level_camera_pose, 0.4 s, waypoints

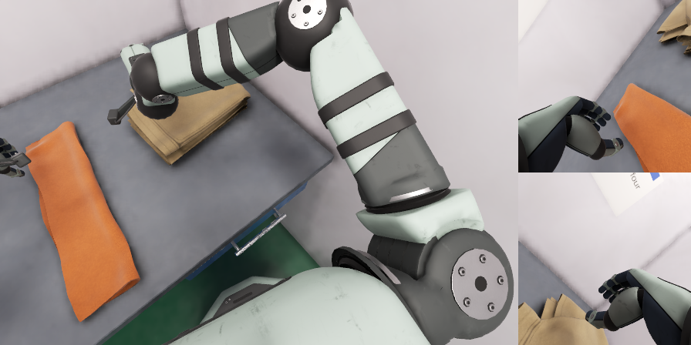R -271 388 484, -29 77 57, -36 -64 68, 33, tips 13 16 105, 17 62 105, 3 62 105, -10 63 103. L -494 438 269, -10 98 16, 56 19 -81, 33, tips 13 -16 104, 18 -62 105, 4 -62 105, -11 -62 102. Base. Head -26 60. Camera 1359, 0 87 49, 100 0 0
R432597371471577557464436568033t500500500i500500500m500500500r500500500 L377609317490598516556519419033t500500500i500500500m500500500r500500500 B500500500 E500500

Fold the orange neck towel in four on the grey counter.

Rm500500501 L368616343496600506558507419033i500499500
